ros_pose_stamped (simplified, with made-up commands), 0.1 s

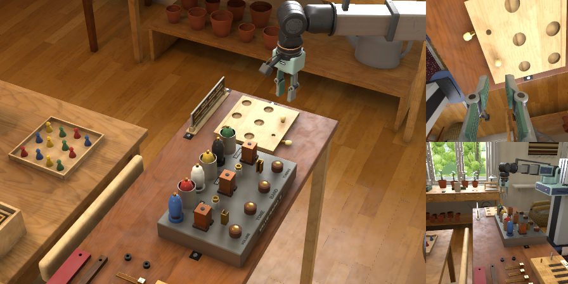R 647 375 116, 0 0 -100, 97 -26 0, 25. Base. Camera 142 1766 1204, 35 -67 -65, -89 -46 -1
pose: {position: {x: 0.6468, y: 0.3745, z: 0.1156}, orientation: {x: -0.794, y: -0.608, z: -0.001, w: 0.001}}
gripper: {position: 0.0253}
base: {forward: 0.0000, left: 0.0000, turn_left: 0.000}

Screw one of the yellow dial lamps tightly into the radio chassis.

pose: {position: {x: 0.6482, y: 0.3779, z: 0.0746}, orientation: {x: -0.794, y: -0.608, z: -0.001, w: 0.001}}
base: {forward: 0.0000, left: -0.0002, turn_left: 0.000}
